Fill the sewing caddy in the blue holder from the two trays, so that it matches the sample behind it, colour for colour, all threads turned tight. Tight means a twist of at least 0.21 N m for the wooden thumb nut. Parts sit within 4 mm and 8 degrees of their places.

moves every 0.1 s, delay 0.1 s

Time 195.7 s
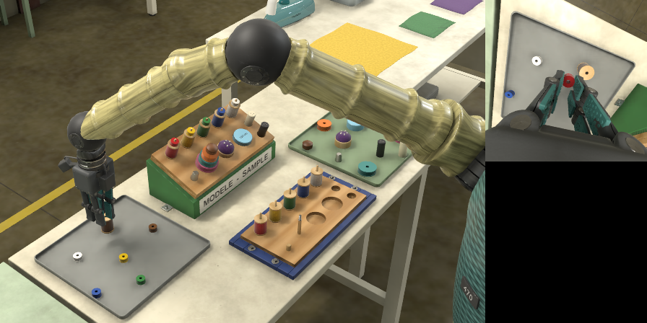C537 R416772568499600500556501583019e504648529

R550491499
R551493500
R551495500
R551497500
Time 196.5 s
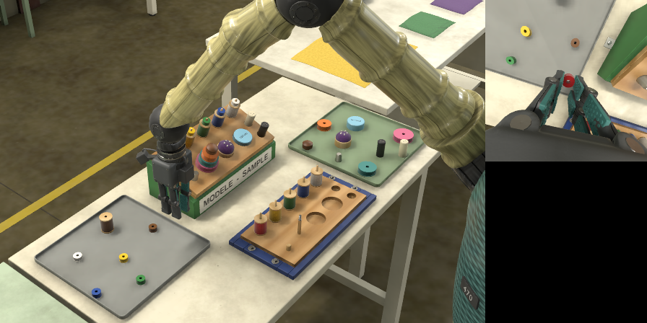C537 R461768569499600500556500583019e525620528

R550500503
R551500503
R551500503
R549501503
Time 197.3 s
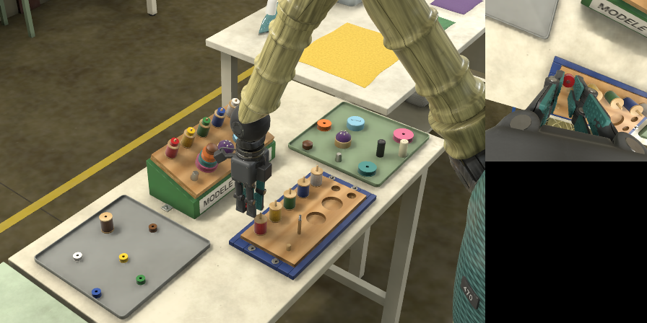C537 R503769571499600500556500583019e544604539

R517504502
R510503501
R505502500
hold
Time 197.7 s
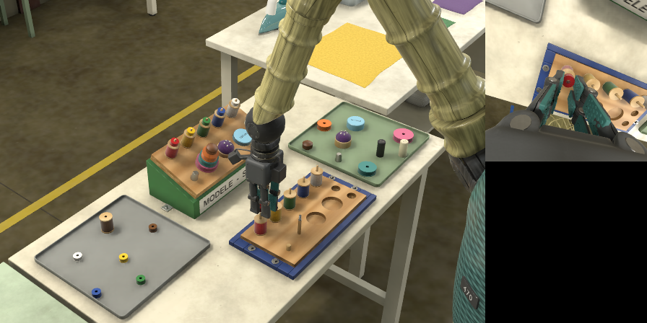C537 R509771572500600500556500583019e546603543

R501500499
hold
hold
R500502499
R501505498500500501500
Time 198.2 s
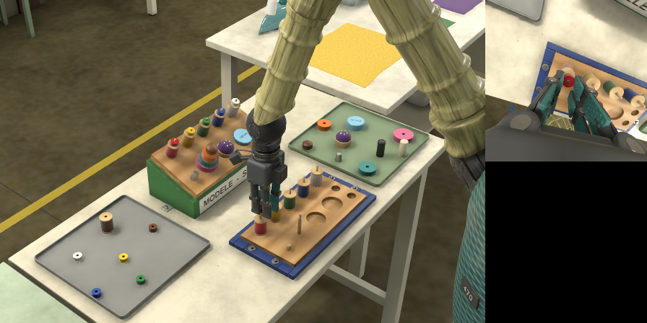C537 R510771572500600500556500583019e546603543

R501506499
R500506500
R500508500
R500511499
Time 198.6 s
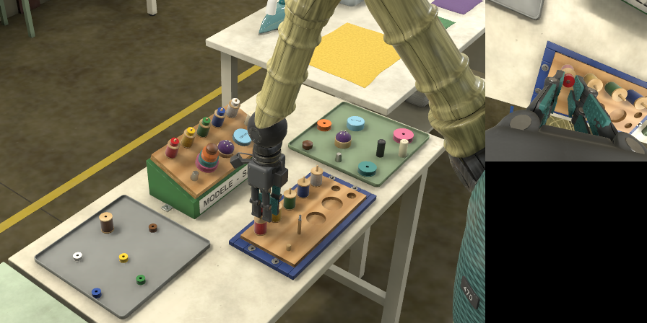C537 R510774571499600500556500583019e544604545

R500510499
R500506500
hold
hold
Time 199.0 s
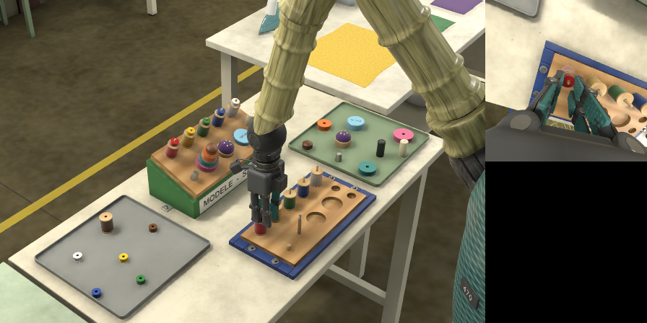C537 R510778571499600500556500583019e542606548

hold
hold
R500501499500500500510
R500501499500500500508
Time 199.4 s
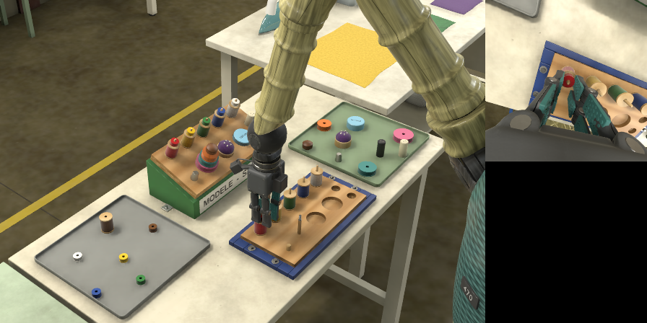C537 R510778571499600500556500583019e542606548

hold
R500499500
R501496500
R501489500
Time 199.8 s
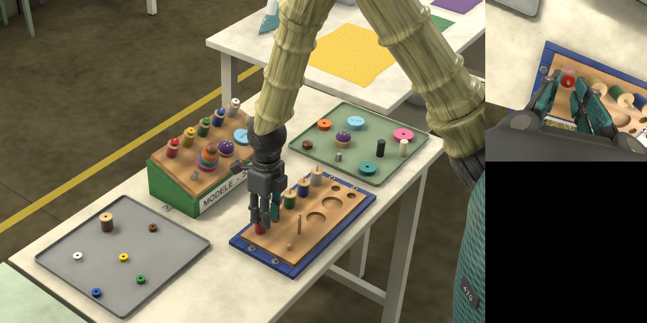C537 R510778571499600500556500583027e541607548

R495484498
R486482496e505494477
R472485493
R458492490
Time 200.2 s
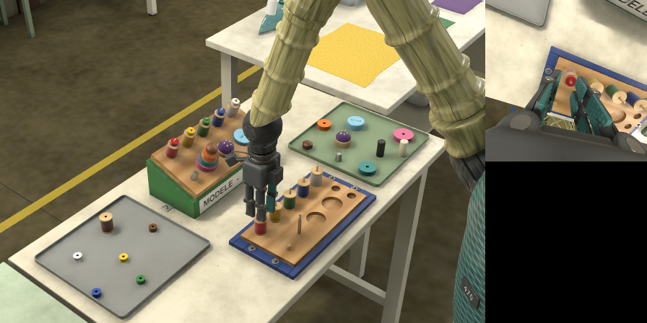C537 R506771570499600500556500583027e544604542

R450497489
R447498489
R447498488500500500503
R448499487
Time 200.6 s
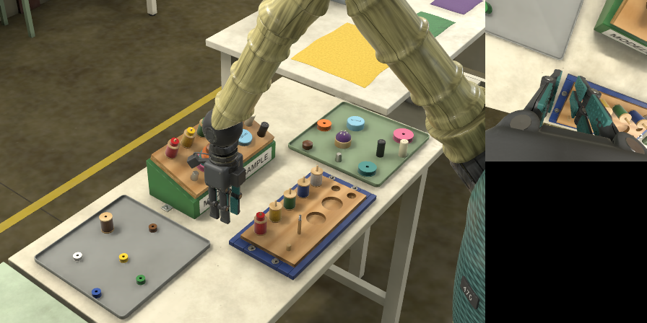C537 R483769566500600500556500583027e537609531

R447500488
R447501489
R448502489
R448503488e478525488
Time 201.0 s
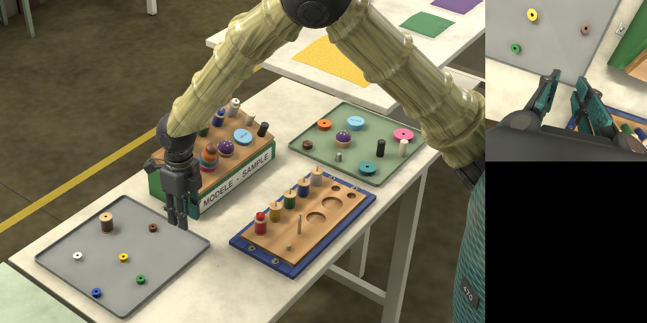C537 R460769560500600500556499583030e528618523

R448505488e477528489
R450508489e477529492
R455512490
R464514492
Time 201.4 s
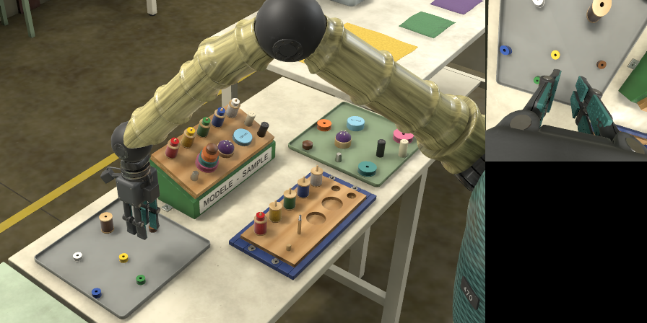C537 R437772555501600500556499583030e517630518

R475515495
R485515497
R493512499
R498508500
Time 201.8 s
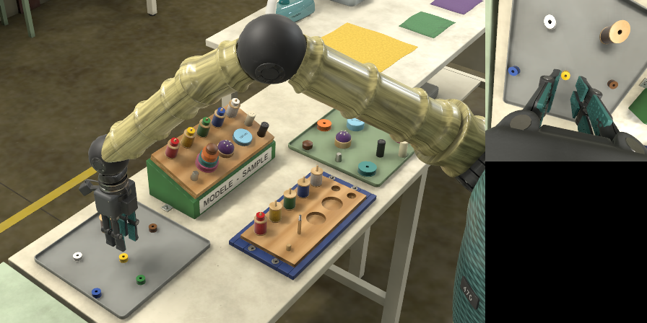C537 R427779553500600500556500583030e510641518

R500503500
hold
hold
R500505500
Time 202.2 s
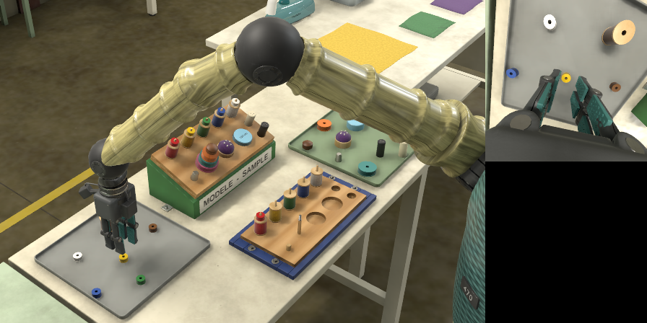C537 R427780553500600500556500583030e509642518

R500511500
R500517500
R501521500
R501519500
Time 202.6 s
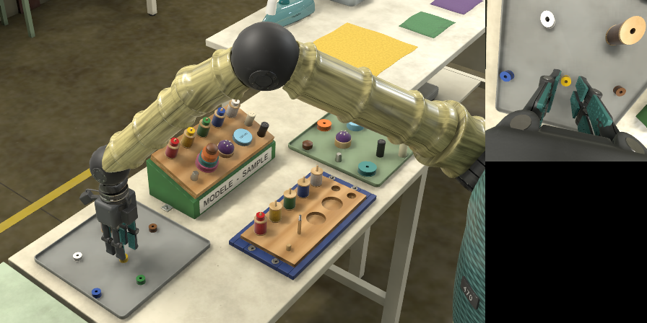C537 R427786553500600500556500583030e507645519

R500513499
R500507499
R501504499
hold
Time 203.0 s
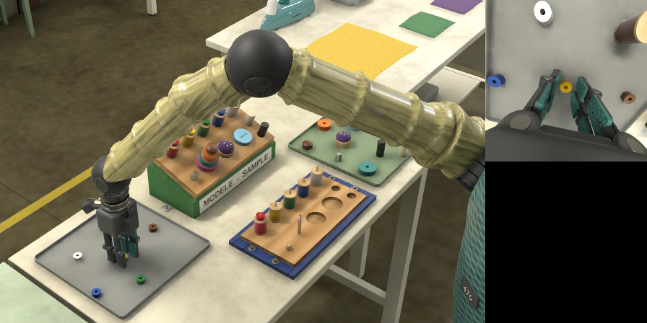C537 R427791553500600500556500583030e505649520

hold
R500499500500500500470
hold
hold
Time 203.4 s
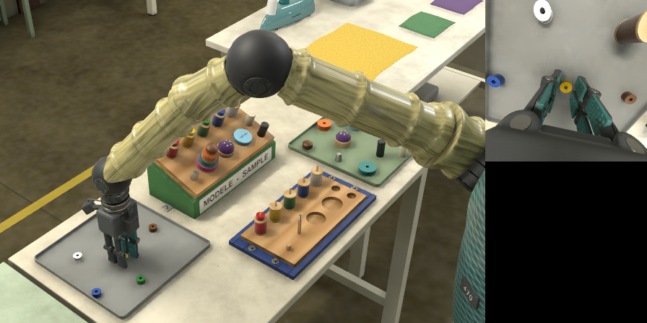C537 R427792553500600500556500583018e505649520

hold
R501499500
R501493500
R501485500
R505476501
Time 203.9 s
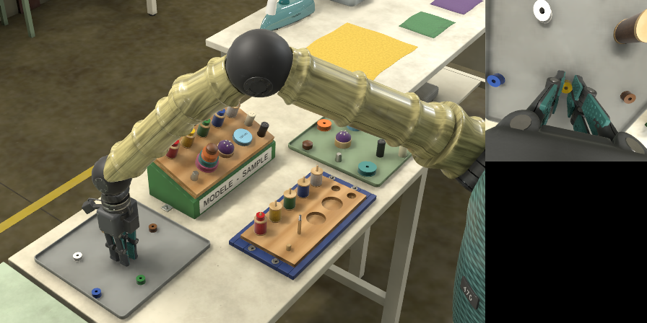C537 R427791553500600500556500583016e505648520

R512470503e514478496
R524466508
R535468512
R543474516500500499500
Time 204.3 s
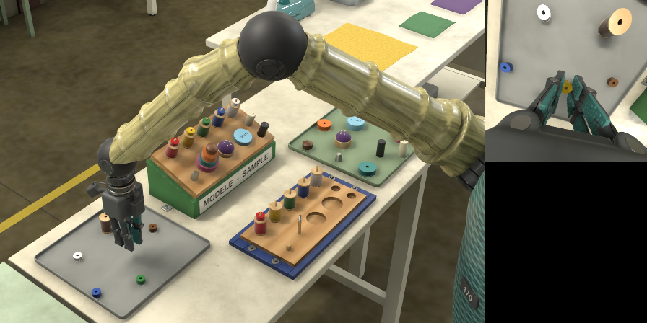C537 R433779555499600500556500583016e512638519

R548482518
R550489517
R551493517
R551495518e520477513
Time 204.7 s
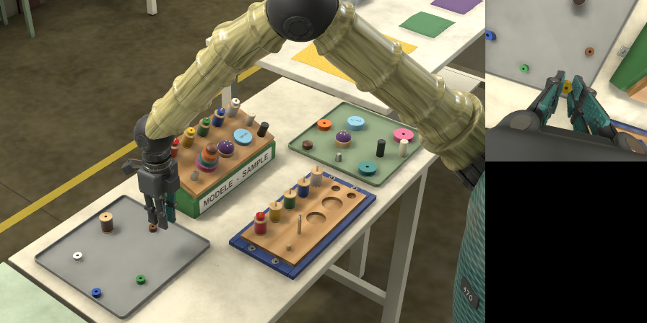C537 R453770562499600500556500583016e523622524

R551497518e520479514
R551499518e520481517
R551500518e520483519
R551500518e519484520
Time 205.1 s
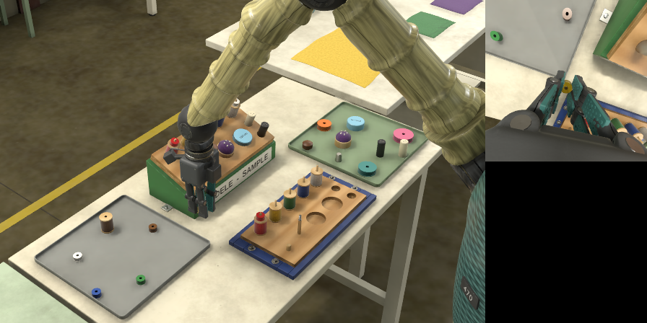C537 R476769570499600500556500583016e533612532

R551500518
R550501518
R548502517
R542502515
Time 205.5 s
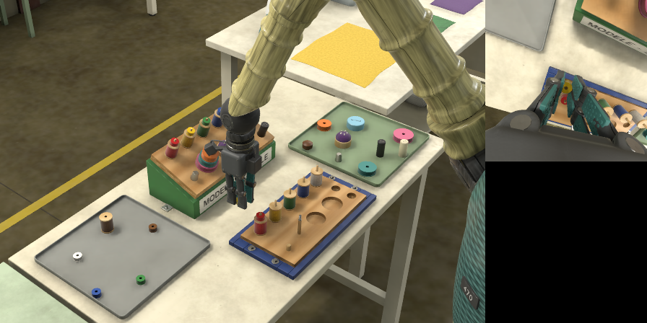C537 R498769578499600500556500583016e542605543

R534503511
R525503508
R518503506
R510503504
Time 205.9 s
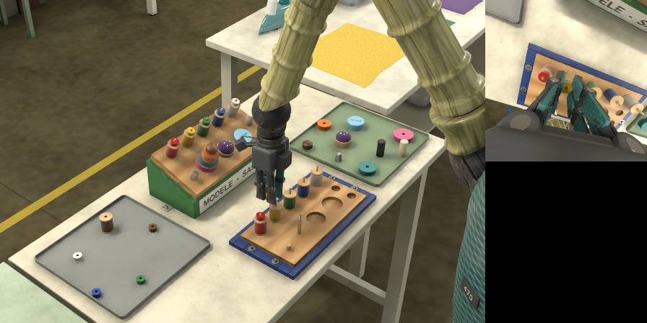C537 R514770584500600500556500583016e549602552

R505503502
hold
hold
hold
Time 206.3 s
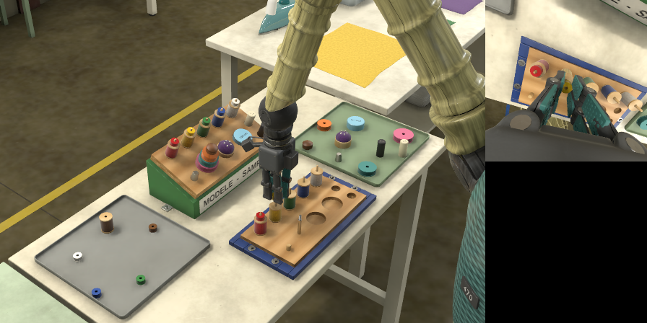C537 R517771585500600500556500583016e549602554

R500501499
R500503499500500501500
R500504499
R500505500
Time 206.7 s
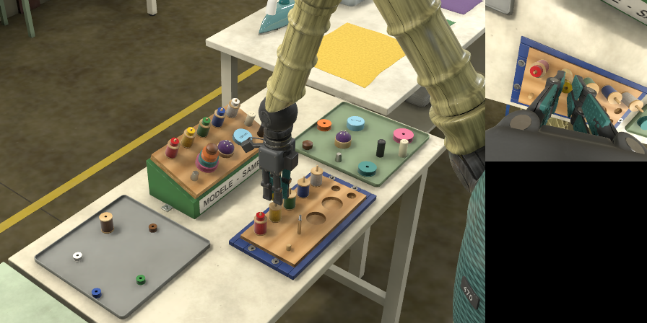C537 R517772585500600500556500583016e549603555

R500508500
R500511499
R500510499
R500506500
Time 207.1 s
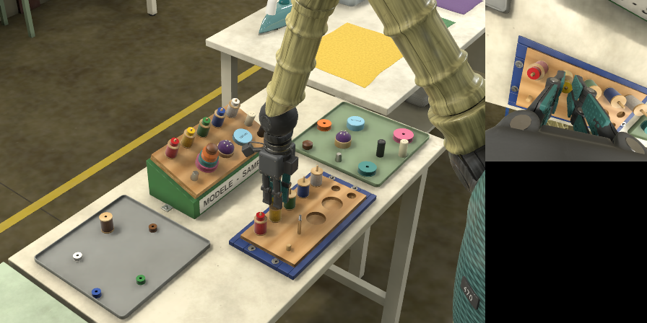C537 R517776585499600500556500583016e546605558

hold
hold
R500501500500500500511
hold
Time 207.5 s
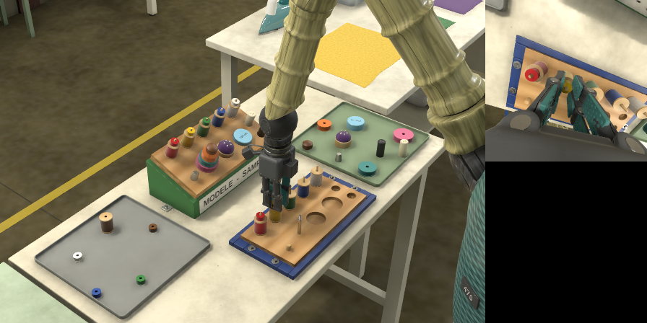C537 R517777585499600500556500583016e545606559

hold
hold
R501495499
R501489499
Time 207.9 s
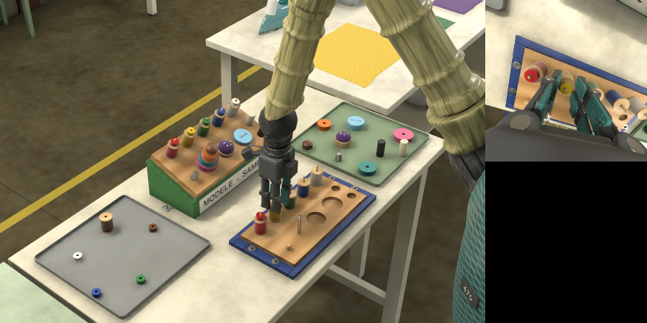C537 R516778585499600500556500583027e545606559

R496485497
R488483492
R477486485
R466492478
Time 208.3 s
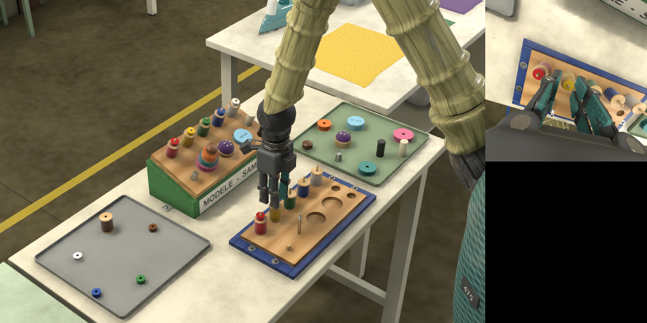C537 R514772583499600500556500583027e548603553

R459496473
R457498472e482510466
R458499473500500500503e482512468
R457499472e484512471
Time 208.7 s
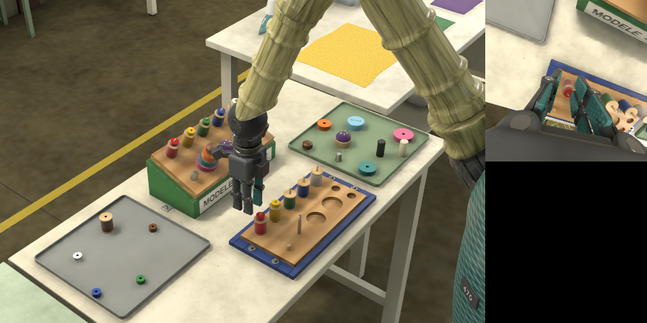C537 R497769573500600501556500583027e542605538

R457500472e485513474
R457500473e485514475
R457500473e485515476
R457501472e485516477
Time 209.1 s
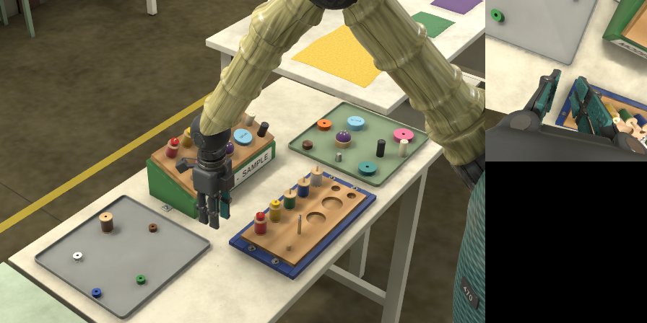C537 R478769560500600501556499583030e534612524

R458503472e484518478
R458504473499500501503e484520479
R458506473e484522481
R459508474e483523484
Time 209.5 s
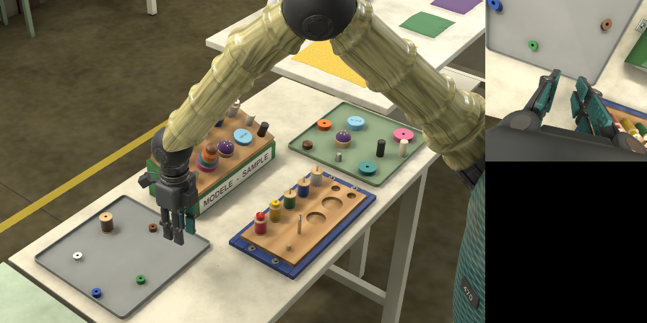C537 R459770548500600500556500583032e527620513

R464511477500500500500e483523487
R471514482e484522491
R479515487
R488514492
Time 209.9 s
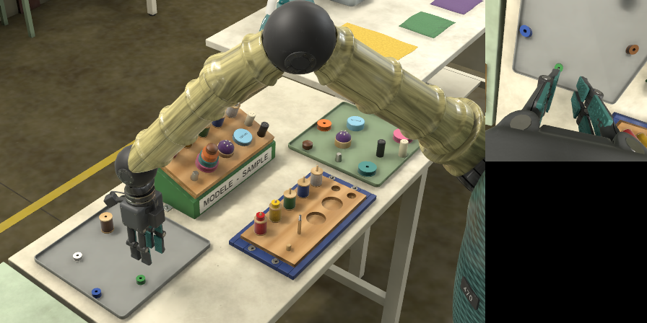C537 R443775538501600500556499583033e519631506

R494511496
R498507499
R500503500
hold
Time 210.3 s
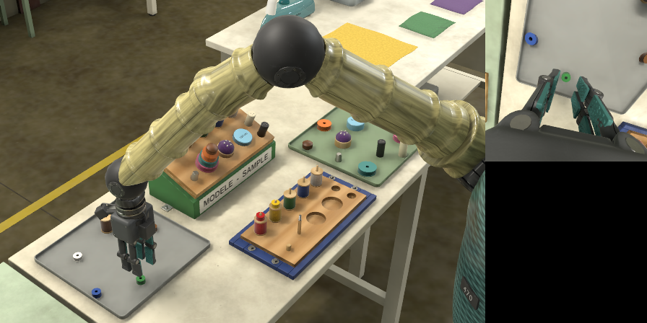C537 R439780536501600500556500583033e516635506

hold
hold
R500505500
R500511500
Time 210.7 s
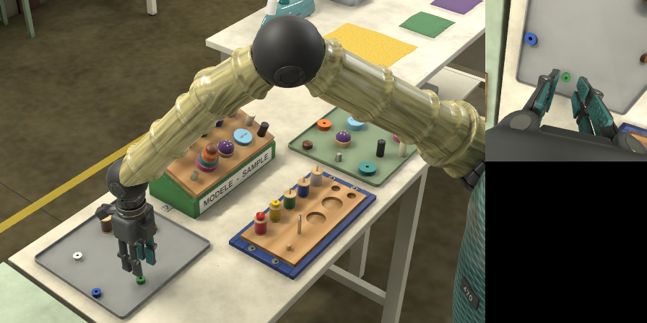C537 R439780536500600500556500583033e516635506

R500517500
R500521500
R500519500
R500513500
